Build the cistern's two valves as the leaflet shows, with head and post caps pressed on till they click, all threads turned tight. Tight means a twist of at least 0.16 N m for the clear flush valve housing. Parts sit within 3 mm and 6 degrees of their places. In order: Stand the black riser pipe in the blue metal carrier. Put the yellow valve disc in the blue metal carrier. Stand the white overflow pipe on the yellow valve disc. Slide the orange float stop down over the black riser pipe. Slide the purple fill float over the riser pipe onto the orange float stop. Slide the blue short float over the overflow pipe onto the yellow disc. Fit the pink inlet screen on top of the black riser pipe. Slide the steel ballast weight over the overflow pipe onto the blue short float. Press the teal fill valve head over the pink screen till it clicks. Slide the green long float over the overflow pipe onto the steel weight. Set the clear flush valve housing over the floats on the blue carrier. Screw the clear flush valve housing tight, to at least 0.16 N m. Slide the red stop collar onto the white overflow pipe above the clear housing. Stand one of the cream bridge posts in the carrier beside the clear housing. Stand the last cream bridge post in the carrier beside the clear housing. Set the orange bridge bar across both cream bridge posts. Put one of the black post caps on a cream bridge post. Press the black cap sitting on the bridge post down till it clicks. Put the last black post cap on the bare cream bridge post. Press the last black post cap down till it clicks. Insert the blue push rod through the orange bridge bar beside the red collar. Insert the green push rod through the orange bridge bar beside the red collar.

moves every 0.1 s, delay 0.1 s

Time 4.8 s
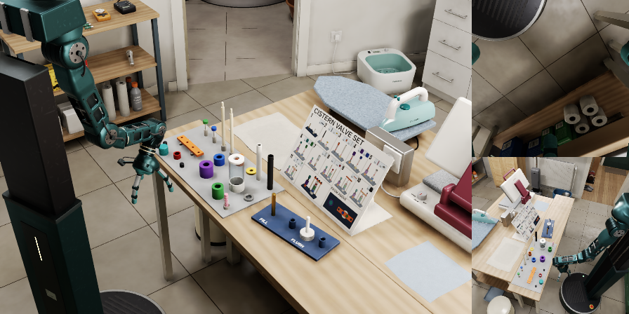C535 R411858705500600500554500584148t500416653i573542653m427542653e384773672

hold
R500500500500498500500t500506500i495497500m505497500
R501499500500496500500t500512500i490494500m510494500
R502497499500492500500t500511500i490494500m510494500
R502496499500486500500t500509500i491495500m509495500
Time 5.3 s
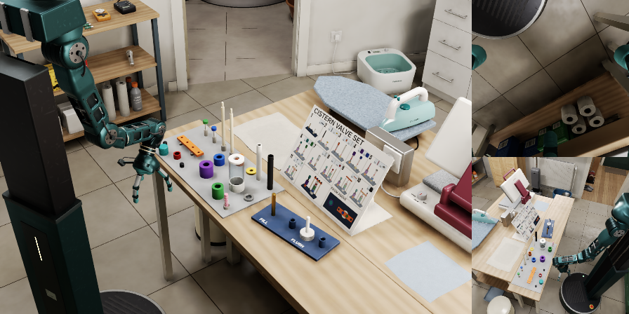C535 R412857705500600500550500586134t500425653i565538653m435538653e384773672

R503495499500482500500t500506500i491495500m509495500
R504494498500479500500t500505500i491495500m509495500
R504493498500478500500t500505500i491495500m509495500
R504493498500477500500t500507500i491495500m509495500
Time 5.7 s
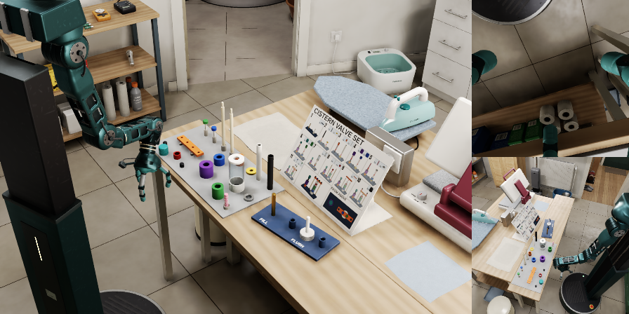C535 R413855705500600500524500597112t500433653i555532653m445532653e383773671

R504494498500477499500t500508500i491495500m509495500
R504494498500478499500t500508500i490494500m510494500
R504494499500478500500t500508500i490494500m510494500
R504494499500477500500t500508500i490494500m510494500
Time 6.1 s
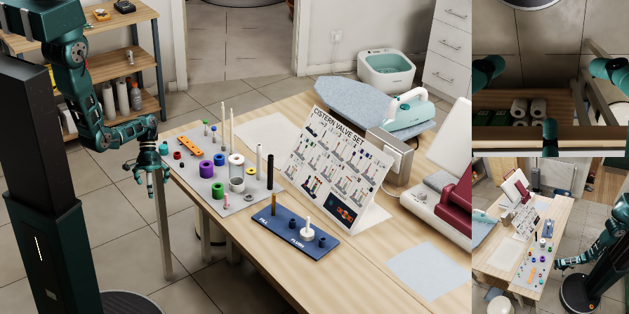C535 R415852704500600500490500599090t500442653i544525653m456525653e380774668

R504493498500477500500t500508500i496497500m504497500
R504493498500478500500t500508500i495497500m505497500
R504494498500478500500t500511500
R504494499500477499500t500505499i491495498m509495498
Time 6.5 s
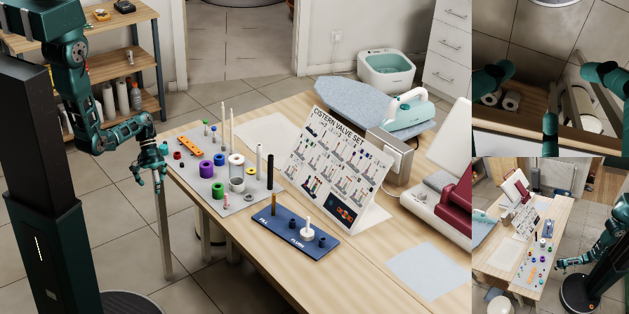C535 R417849703499600500456500590072t500452653i537521653m463521653e377775664

R504494498500477499500t500520495i473485490m527485490
R504494498500478500500t500503500i501500500m499500500
R504493498500478500500i507504502m493504502
R505493498500478500500
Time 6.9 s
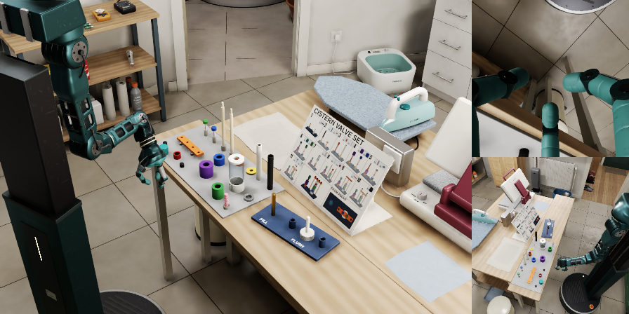C535 R419846703500600500428500570044t500465651i524514650m476514650e374775659

R505493498500478500500
R505492498500477500500
R506490498501477499500
R506489498501478499500
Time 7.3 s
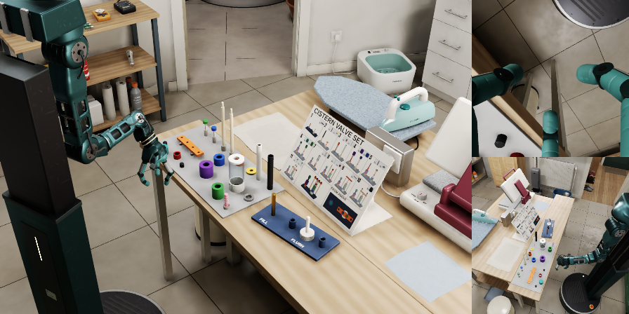C535 R421843702500600500409500541062t500460653i534520653m466520653e371775654

R507487498500478500500
R508486497500477500500
R509485497500477500500
R509485497500478500500
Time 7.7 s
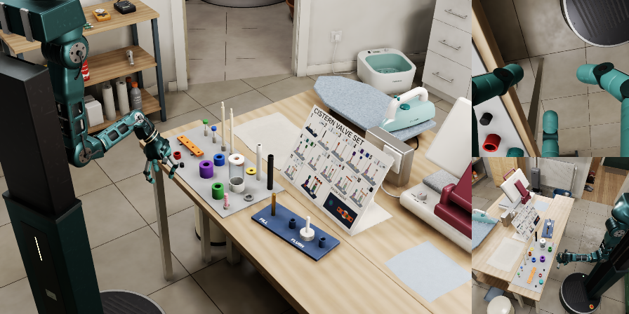C535 R424837700500600500400500508062t500460653i534520653m466520653e367775650

R512478497500480500500
R517469497500484500500
R521457500500491500500
R522447505
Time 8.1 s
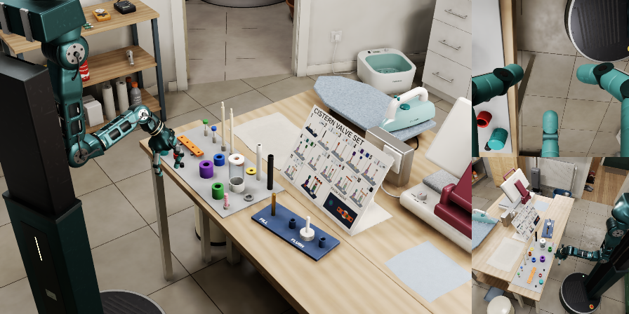C535 R430825699500600500402500481062t500460653i534520653m466520653e365775650

R514446518499499500500
R499453533499497500500
R486468542500499500500
R477486543500504500500
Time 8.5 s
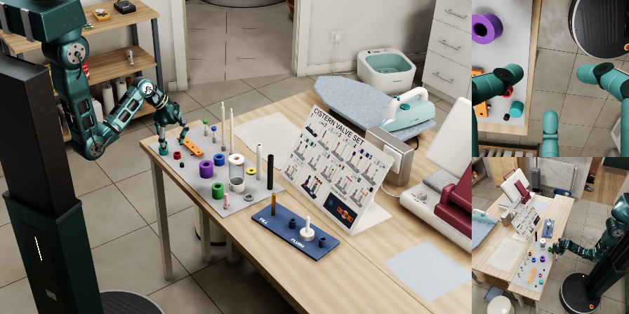C535 R434804709500600500402501478062t500460653i534520653m466520653e376775660

R477497535500505500500
R483500523500503501500
R491501511
R498501504
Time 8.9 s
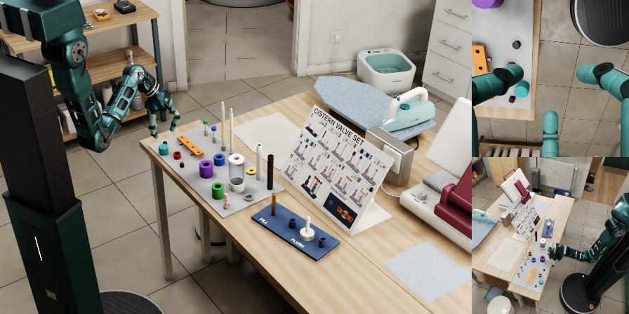C535 R425802723500600500401500483062t500460653i534520653m466520653e379774668

hold
hold
hold
B501500498
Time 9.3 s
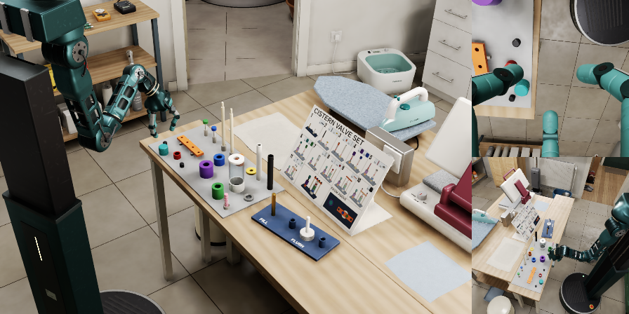C535 R425802723500600500401500483062t500460653i534520653m466520653e379774669

B503500491
B505500482
B508500473
R502500500 B511500465
